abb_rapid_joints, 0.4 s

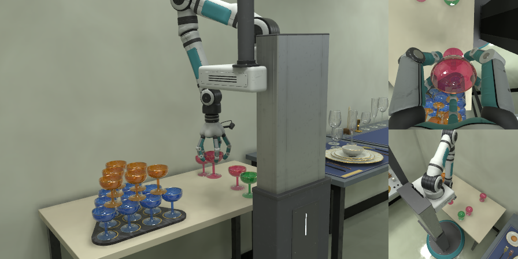R joints -22 58 143 1 -20 -98, 259 80 958, 0 -1 -100, -48 88 -1, 79, tips 0 -47 146, 45 -14 146, 29 39 146, -28 38 146, -44 -14 146. Torso joints 980. Base. Camera -978 1059 1398, 80 -57 -20, -59 -81 -3
MoveAbsJ [-22.0,57.7,142.8,1.3,-20.4,-97.8], vmax, fine, tool0;
g_MoveTo 79.2;
Set_thumb [0.0,-47.4,146.1];
Set_index [44.7,-14.4,146.2];
Set_middle [28.7,38.9,145.9];
Set_ring [-28.0,38.0,146.2];
Set_little [-43.8,-14.0,146.1];
Set_torso [979.6];
Set_base [0.0,0.0,0.0];

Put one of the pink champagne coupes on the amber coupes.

MoveAbsJ [-36.8,43.1,142.1,1.3,-4.9,-83.2], vmax, fine, tool0;
g_MoveTo 64.3;
Set_thumb [0.0,-34.3,143.1];
Set_index [25.3,-8.7,140.8];
Set_middle [17.7,24.8,141.9];
Set_ring [-15.6,21.6,140.8];
Set_little [-25.4,-8.4,140.6];
Set_base [-0.1,-0.2,0.0];
